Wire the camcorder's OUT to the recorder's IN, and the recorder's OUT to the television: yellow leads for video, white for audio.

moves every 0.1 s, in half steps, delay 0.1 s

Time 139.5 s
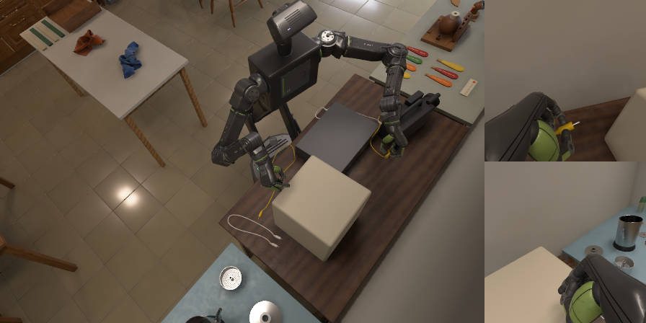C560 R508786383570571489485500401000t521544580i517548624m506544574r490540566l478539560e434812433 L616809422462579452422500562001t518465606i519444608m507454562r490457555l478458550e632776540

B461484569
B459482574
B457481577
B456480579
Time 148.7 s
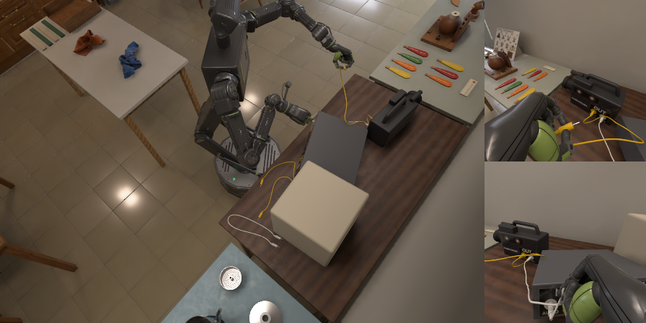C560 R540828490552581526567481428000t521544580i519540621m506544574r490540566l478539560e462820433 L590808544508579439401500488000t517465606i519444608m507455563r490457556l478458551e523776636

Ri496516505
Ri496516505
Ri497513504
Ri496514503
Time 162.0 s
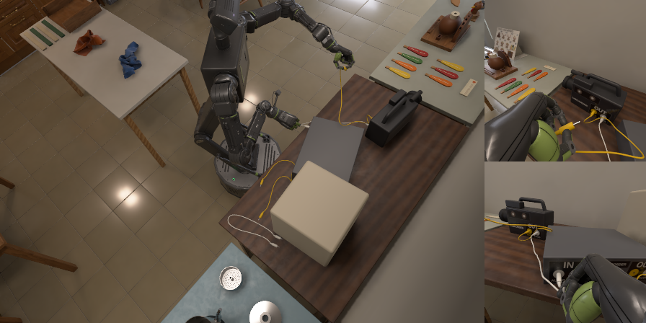C560 R529856506553581525566480428000t521544580i519540621m506544574r490540566l478539560e451831444 L591809545508579439401500488001t519465607i519445608m507455563r490457556l478458551e523776637

R490502502
R494500501
Lt501487494i503514490
hold
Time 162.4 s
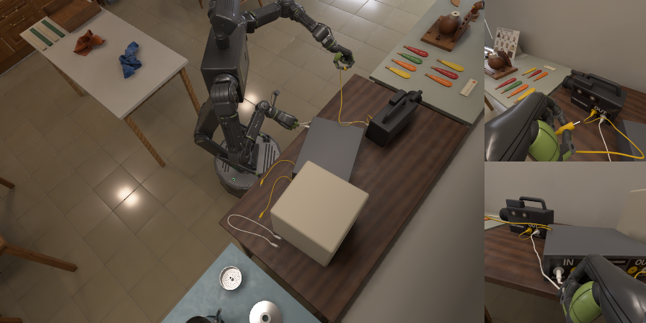C560 R528857506553581525566480428000t521544580i519540621m506544574r490540566l478539560e450831444 L591809545508579439401500488001t519465607i519445608m507455563r490457556l478458551e523776637

hold
Ri499507503
Rt500501509i497518506
Rt498489532i496537507
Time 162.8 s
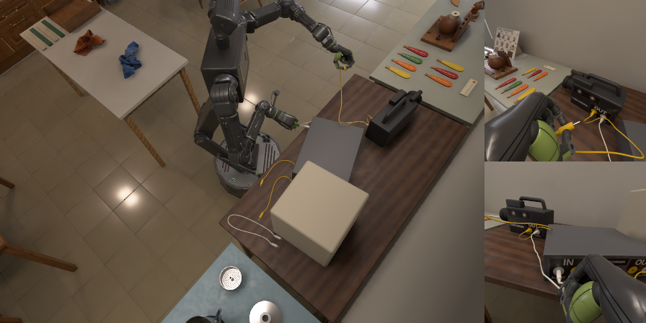C560 R528857506553581525566480428000t521544582i517547624m506544574r490540566l478539560e450831444 L591809545508579439401500488001t519465606i519445608m507455563r490457556l478458551e523776637

Rt495463543i497550502
Rt495447531i500547497l501500500
Ri501530495
Rt499477499i501515496
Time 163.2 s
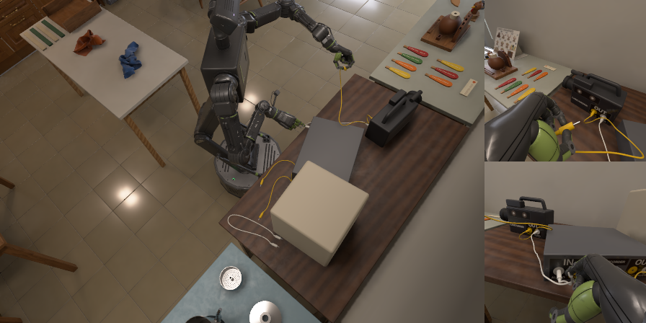C560 R528857506553581525566480428060t516497625i515600626m506544574r490540566l479539560e450831444 L591809545508579439401500488001t519465606i519445608m507455563r490457556l478458551e523776637

Rt499491498i500508497
Ri500506498
Rt500506501i500498501
Rt500512501i499489501
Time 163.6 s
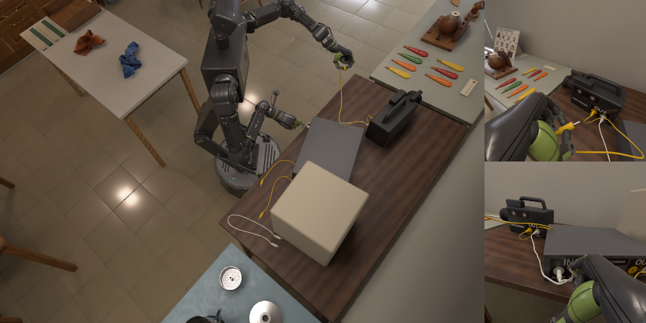C560 R528857506553581525566480428069t515490624i515605624m506544574r490540566l479539560e450831444 L591809545508579439401500488001t519465606i519445608m507455563r490457556l478458551e523776637

Rt500513500
Rt500511497i500488496
Rt500510491i500489489
Rt500505493i500494492
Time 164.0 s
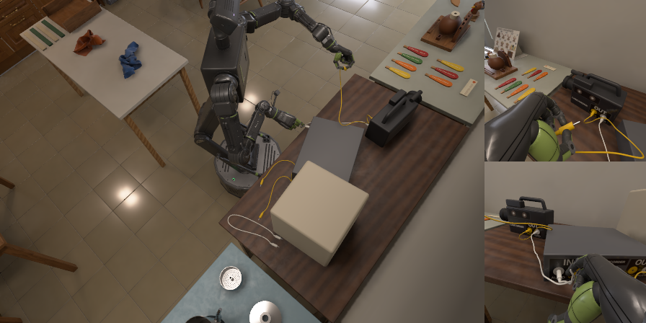C560 R528857506553581525566480428043t515507621i515586621m506544574r490540566l479539560e450831444 L591809545508579439401500488001t519465606i519445608m507455563r490457556l478458551e523776637

Rt500502495i500497493
Rt500502499i500499500
Rt500509498i501492499m500500499r500500498l500501499
Rt500507491i501491492m500499500r500500499l500501500
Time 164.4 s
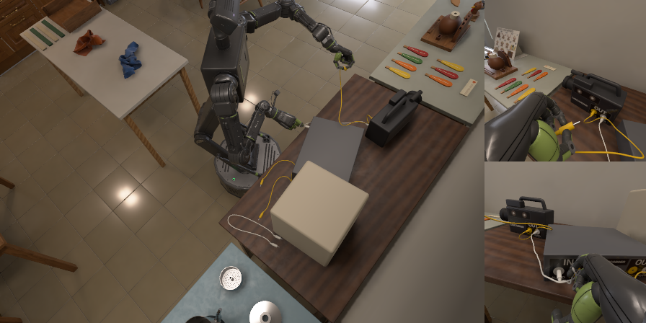C560 R528857506553581525566480428036t515512616i515582616m506544574r490540566l479539559e450831444 L591809545508579439401500488001t519465606i519445608m507455563r490457556l478458551e523776637

Rt501509490i501491491m500500501
Rt501506493i501494494m500500501r500500501
Rt501507497i501492498
Rt501510500i501489500
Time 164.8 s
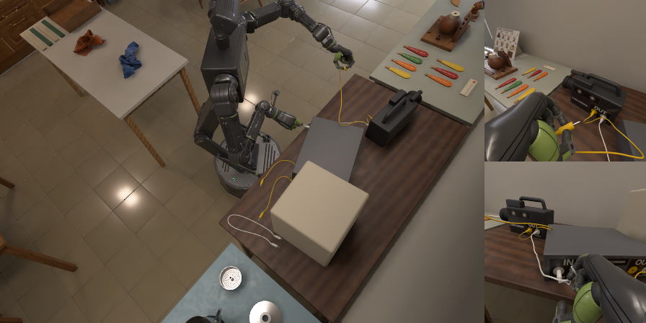C560 R528857506553581525566480428021t516522607i517571608m506544574r490540566l479539560e450831444 L591809545508579439401500488001t519465606i519445608m507455563r490457556l478458551e523776637

Rt501508500i501495500
Rt501506500i501495500
Rt500501498i501494497m500500499r500500499l500500499
Rt501510494i503483491m500500497r500500497l500500498
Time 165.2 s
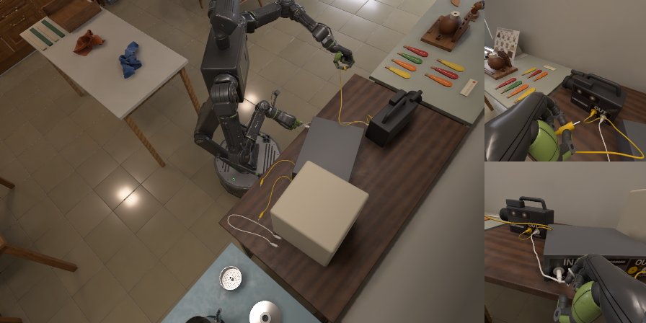C560 R528857506553581525566480428008t517530606i518563608m506544574r490540566l478539559e450831444 L591809545508579439401500488001t519465606i519445608m507455563r490457556l478458551e523776637

Rt500501500i500499500m500500501r499500500l500499500
Rt500501500i500499501m500500501r500500501l501500500 Lt500487493
Rt500496503i498510505l501500501
Ri499507503
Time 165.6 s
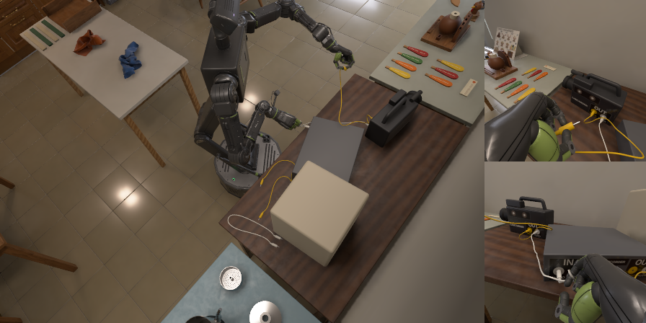C560 R528857506553581525566480428004t517533605i518559607m506544574r490540566l479539559e450831444 L591809545508579439401500488001t518465606i519445608m507455563r490457556l478458551e523776637

Ri499507502
hold
hold
hold
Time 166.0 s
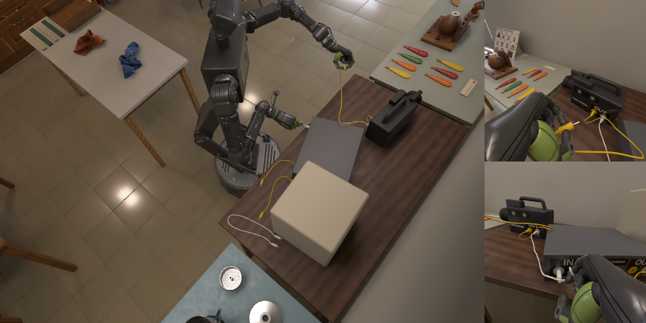C560 R528857506553581525566480428008t518531606i517566609m506544574r490540566l479539559e450831444 L591809545508579439401500488000t518465606i519445608m507455563r490457556l478458551e523776637

R499498496i500499499
R501500492i500498499
R503500490i500498499
R503498490i500498500
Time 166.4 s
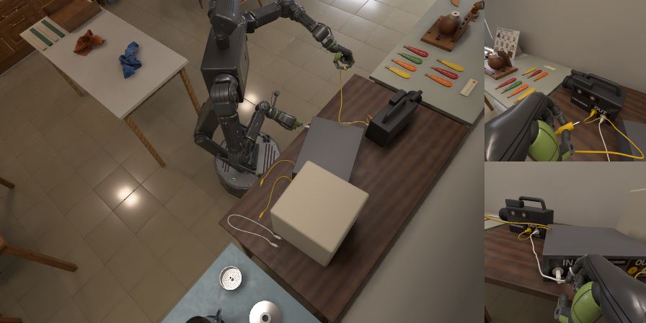C560 R528857505553581525566480428008t518531606i518564608m506544574r490540566l479539559e450831443 L591809545508579439401500488000t518465606i519445608m507455563r490457556l478458551e523776637

R501498490i500498500
R501498490i500498500
R503498490
R503498490
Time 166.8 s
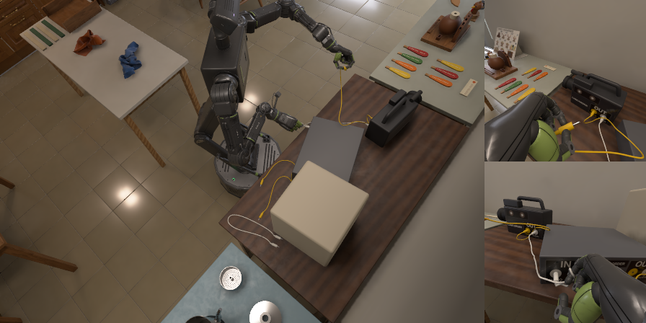C560 R529857503553581525566480428007t518531606i518562608m506544574r490540566l479539559e450830441 L591809545508579439401500488000t518465606i519445608m507455563r490457556l478458551e523776637

R504500488e506490489
R504498488e506490489
R503498490e503494490
R501498492
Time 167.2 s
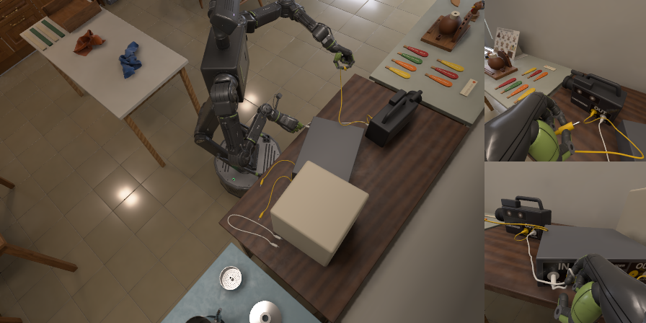C560 R530857501553581526566480428007t518531606i518562608m506544574r490540566l479539559e451828439 L591809545508579439401500488000t518465606i519445608m507455563r490457556l478458551e523776637

R501496490i500500499
R499494490
R499494492
R497492493
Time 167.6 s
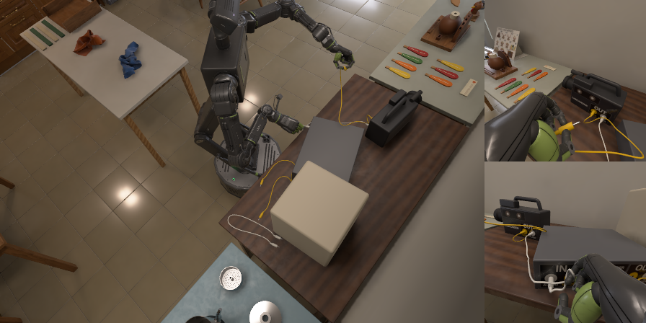C560 R531857499553581525566480428007t518531606i518562607m506544574r490540566l479539559e450827438 L591809545508579439401500488000t518465606i519445608m507455563r490457556l478458551e523776637

R497490493
R495490491
R495490491i500500501
R495490491
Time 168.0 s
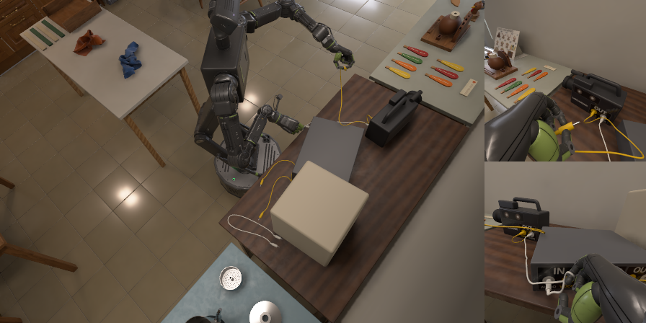C560 R531855497553581526566480428007t518531606i518562608m506544574r490540566l479539559e450826436 L591809545508579439401500487000t518465606i519445608m507455563r490457556l478458551e523776637

R495490491
R495490491
R498500502
hold
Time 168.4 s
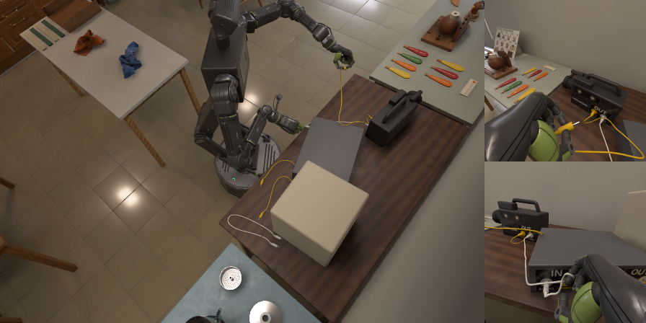C560 R530854497553581525566480428006t518531606i518562608m506544574r490540566l479539559e450826436 L591809545508579439401500487000t518465606i519445608m507455563r490457556l478458551e523776637

Ri499501499
hold
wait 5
R496498497
R497494495
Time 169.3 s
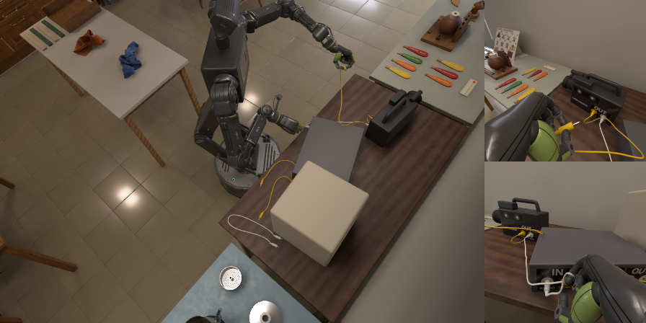C560 R530855497553581525566480428007t518531606i518563608m506544574r490540566l479539559e450826436 L591809545508579439401500488000t518465606i519445608m507455563r490457556l478458551e523776637

R495490493i500499500
R495488491
R495488491
R493488491
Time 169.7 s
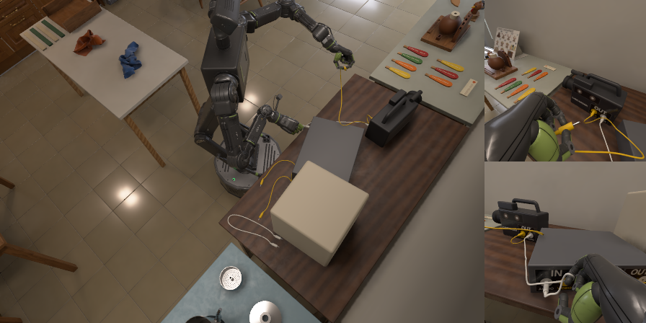C560 R530853496552581526566480428007t518531606i518562608m506544574r490540566l479539559e449825435 L591809545508579439401500488000t518465606i519445608m507455563r490457556l478458551e523776637

R498498500500500500500i499500499
R498502500
Ri499501499
hold
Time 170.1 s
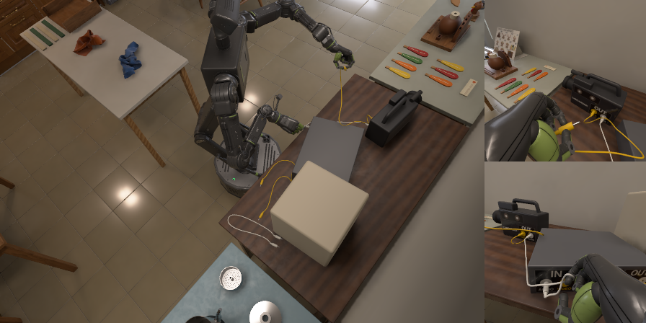C560 R530853496552581526567480428006t518531606i518562608m506544574r490540566l479539559e449825435 L591809545508579439401500488000t518465606i519445608m507455563r490457556l478458551e523776637

hold
hold
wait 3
R496496499498504498500t499494501i498507499
R496496501497508495500i498508499
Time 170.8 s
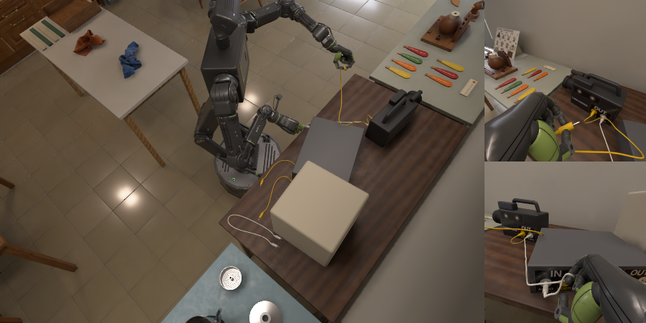C560 R530853496553581525566479428009t517530607i518564608m506544574r490540566l479539559e449826436 L591809545508579439401500488000t518465606i519445608m507455563r490457556l478458551e523776637

R496496501497510495500t499490501i497514499
R496494501495510495500t500492501i498512499
R496498499500500500500t499491500i497514499
R497498493t499492502i497513501
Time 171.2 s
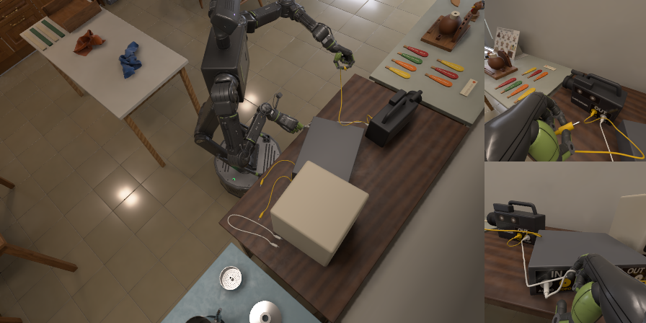C560 R530854497555581522563477426027t517519608i516578607m506544574r490540566l479539559e449828439 L591809546508579439401500487000t518465606i519445608m507455563r490457556l478458551e523776637

Ri497511502
Rt499497501
Ri497506501
hold
Ri498504500
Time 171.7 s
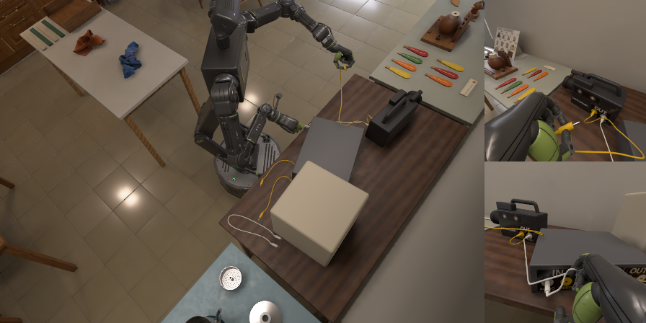C560 R530854497554581523565479427035t515513609i515584611m506544574r490540566l479539559e449827438 L591809546508579439401500487000t518465606i519445608m507455563r490457556l478458551e523776637

R498494498501504494500i498503500
R501492506504504488500i498502500
R504490513506504485500i498501500
R506492517509502483500i499500499
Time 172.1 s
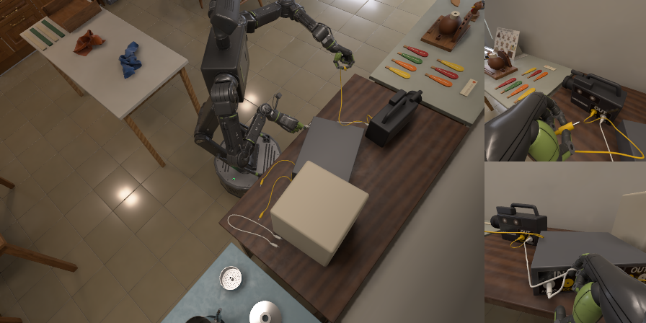C560 R531853499559577524562476425036t515513609i514585611m506544574r490540566l479539559e449829440 L591809545508579439401500488000t518465606i519445608m507455563r490457556l478458551e523776637

R505494519508502485500i499499499
R506494517506502485500i499497499
R508494517506502485500i500496500
R506496517506500485500
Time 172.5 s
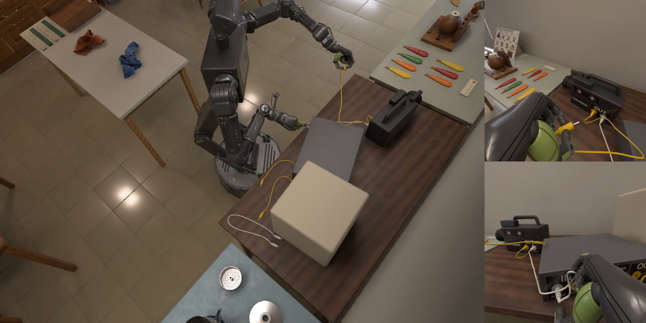C560 R533851503568568527558473423035t515513609i515582610m506544574r490540566l479539559e448831443 L591809545508579439401500488000t518465606i519445608m507455563r490457556l478458551e523776637

R506496515506500485500i500498500
R506496513506500485500
R506494513504500484500e507504509
R506494513504500484500
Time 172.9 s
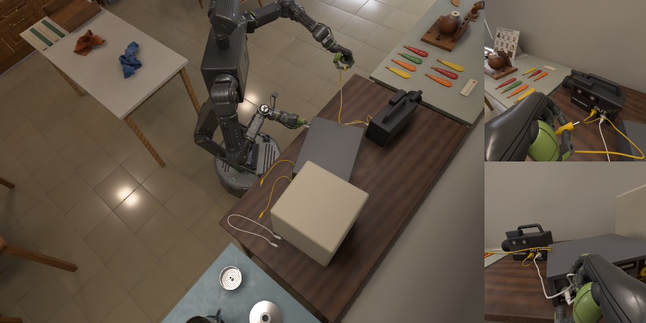C560 R535850506576558530554470422034t515513609i515581610m506544574r490540566l479539559e448832445 L591809545508579439401500488000t518465606i519445608m507455563r490457556l478458551e523776637

R508494511504500484500
R506498511504500484500
R506496513504500484500
R506496513504500486500
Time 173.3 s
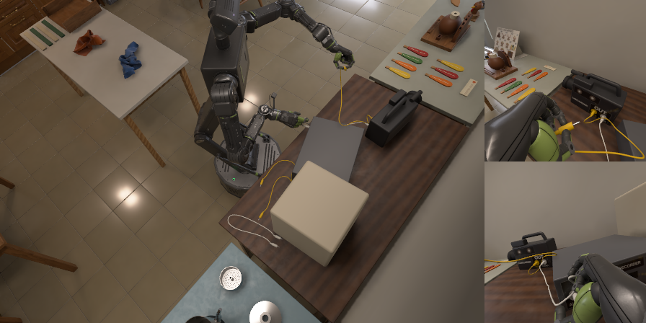C560 R538849509582548532550466420034t515513609i515581610m506544574r490540566l479539559e448833448 L591809545508579439401500488000t518465606i519445608m507455563r490457556l478458551e523776637

R505496509503500490500
hold
hold
hold
R496494499
